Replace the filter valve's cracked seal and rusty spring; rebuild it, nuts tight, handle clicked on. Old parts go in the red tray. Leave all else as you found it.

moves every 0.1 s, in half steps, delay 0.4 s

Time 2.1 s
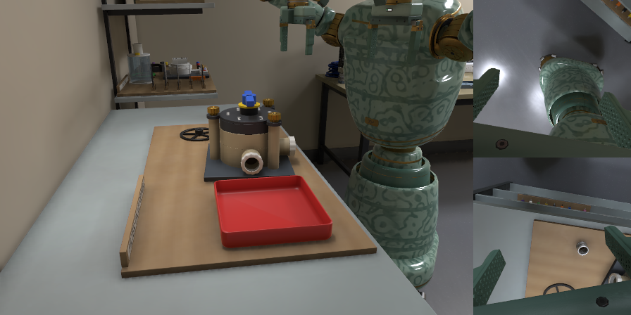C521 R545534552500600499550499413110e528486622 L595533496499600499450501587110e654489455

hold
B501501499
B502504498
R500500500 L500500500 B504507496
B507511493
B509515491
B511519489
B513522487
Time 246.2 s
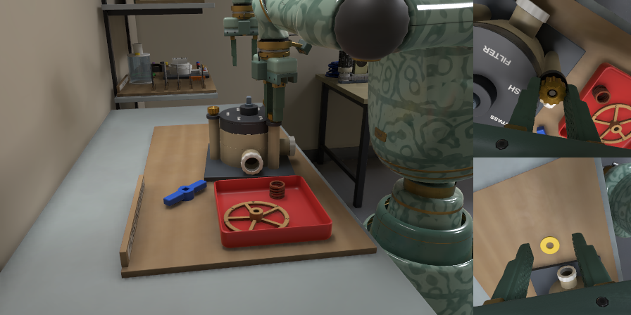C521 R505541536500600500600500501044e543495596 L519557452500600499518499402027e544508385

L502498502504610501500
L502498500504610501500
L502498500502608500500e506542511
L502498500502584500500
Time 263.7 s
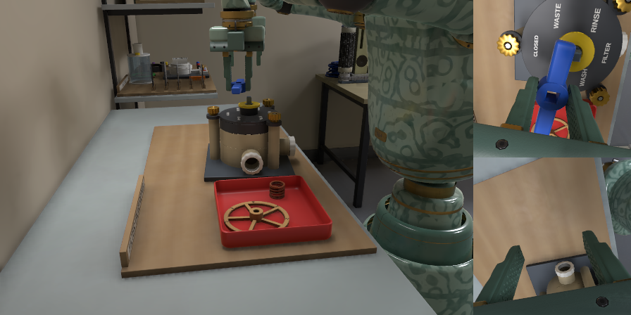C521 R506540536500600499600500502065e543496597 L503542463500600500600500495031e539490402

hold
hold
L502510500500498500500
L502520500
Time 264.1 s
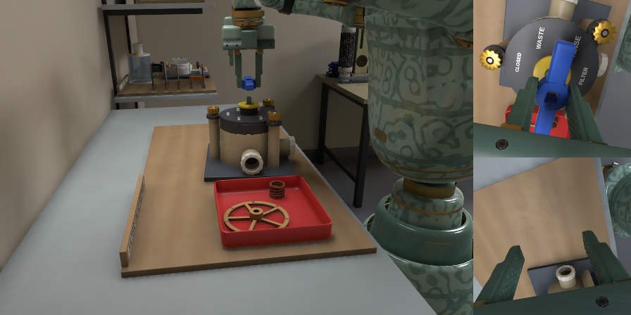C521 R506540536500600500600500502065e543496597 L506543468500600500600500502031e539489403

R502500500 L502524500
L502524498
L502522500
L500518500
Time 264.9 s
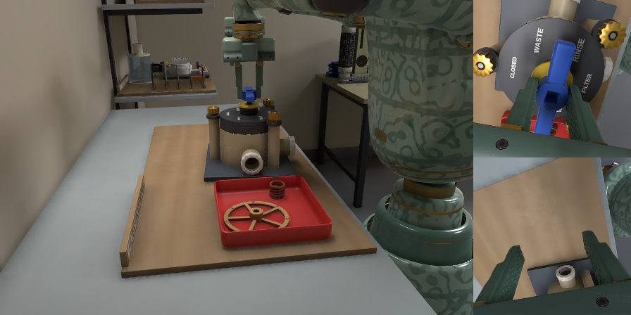C521 R506540536500600500600500502065e543496597 L506550468500600500600500502031e538493403

L500504500
L500512500
L502516500
L502522500
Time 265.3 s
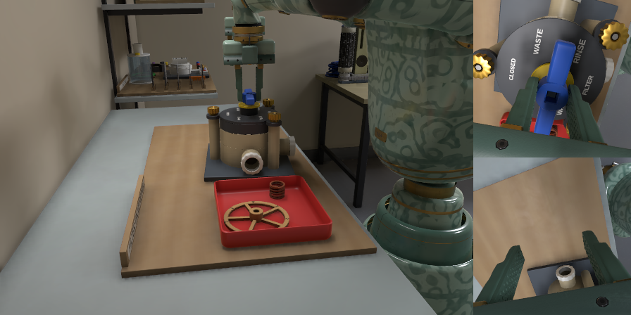C521 R506540536500600500600500502065e543496597 L506550468500600500600500502031e538494403

L502528500
L502532500
L502534500
L502532500
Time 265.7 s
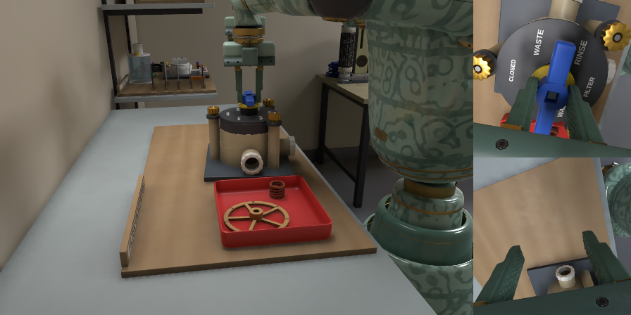C521 R506540536500600500600500502065e543496597 L506551468498600500600502502031e538495403

L502524500
L502512500
L502502500
L502492500
L502490500
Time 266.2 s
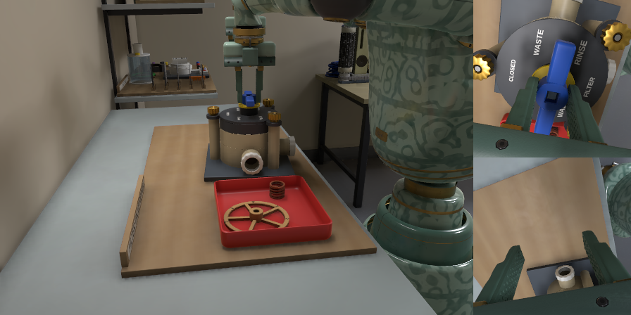C521 R506540536500600500600500502065e543496597 L506551468498600500600502502031e538495403

hold
hold
L502492500502500500517
hold
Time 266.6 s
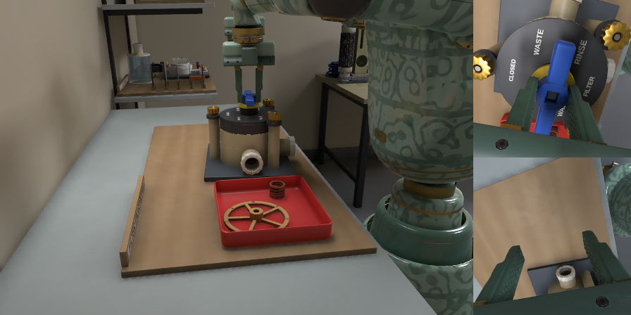C521 R506541536500600500600500502065e543496597 L506551468500600500600500502031e538494403

hold
hold
L502494500
L502480500
L505464489
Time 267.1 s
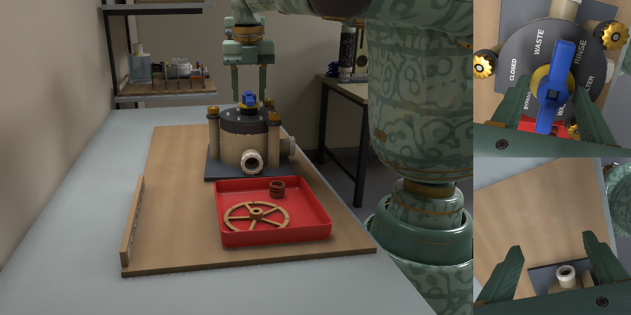C521 R506540536500600500600500502065e543496597 L506550468500600501600500502048e538494402

L510454468
L516462441
L522480414
L526494399
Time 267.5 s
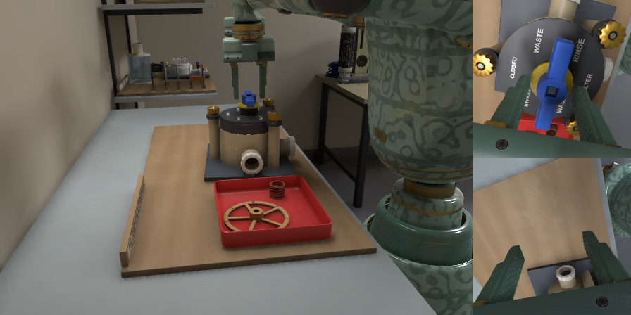C521 R506540536500600500600500502065e543496597 L506548468500600501600500502048e538493402

L525498393
L527498393
L527498395
L527500395498500500500
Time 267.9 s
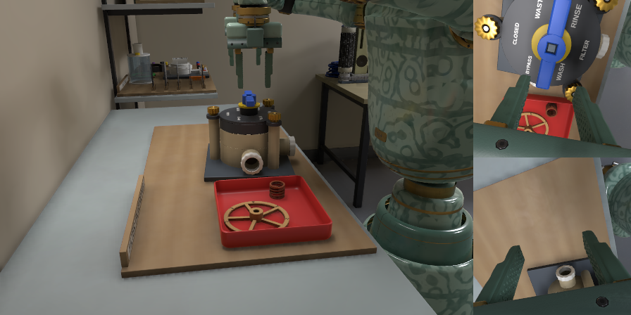C521 R506540536500600500600500502065e543496597 L510541453500600501600500502048e546488386

L527500393
L527498395498500498500
L526498401
L523500418
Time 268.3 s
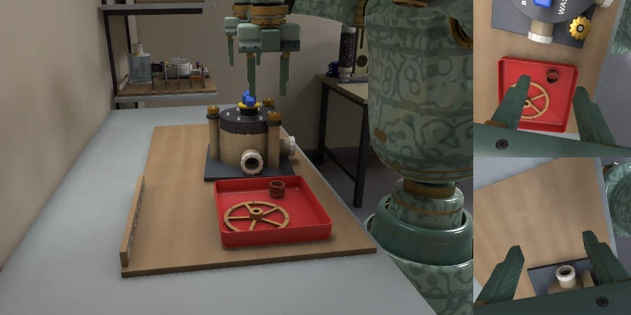C521 R506540536500600500600500502065e543496597 L516541430499600501600501502048e559490368

L514500443
L508500469
hold
L502500498
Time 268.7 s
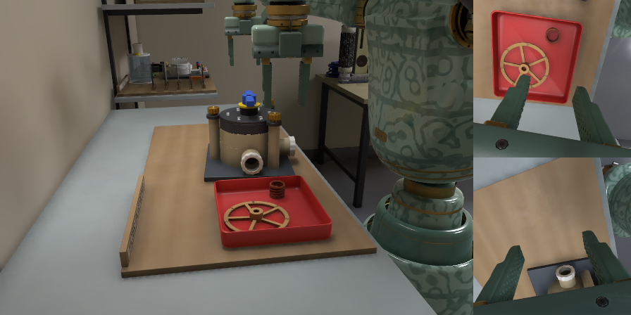C521 R506540536500600500600500502065e543496597 L521540411500600501600500502048e570493358

hold
hold
hold
hold
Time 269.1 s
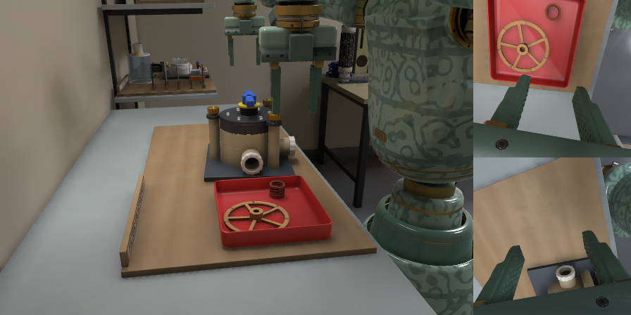C521 R506540536500600500600500502065e543496597 L523540402500600500600500502048e576494354

hold
hold
hold
hold
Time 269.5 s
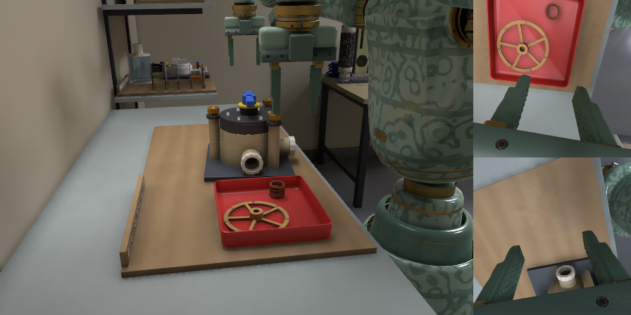C521 R506540536500600500600500502065e543496597 L523541402500600500600500502048e576494354

hold
hold
hold
hold
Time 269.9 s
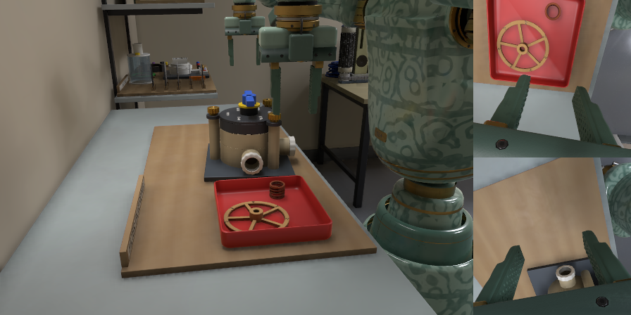C521 R506540536500600500600500502065e543496597 L523540402500600500600500502048e576494354

done
